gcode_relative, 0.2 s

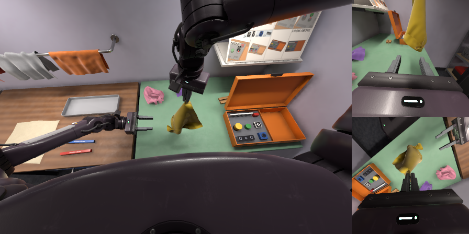R 384 -72 352, -1 0 -100, 49 87 -1, 2. L 395 101 143, -5 -99 -12, -100 5 0, 50. Base. Head -6 62. Camera 120 -5 709, 47 -5 -88, -10 -99 0

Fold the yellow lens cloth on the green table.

T1 G91 G1 X0.1 Y-0.5 Z-0.5 A-0.2 B0.1 C7.5 S0.0
T2 G91 G1 X1.7 Y3.1 Z-0.3 A-0.1 B0.1 C-0.9 S50.0
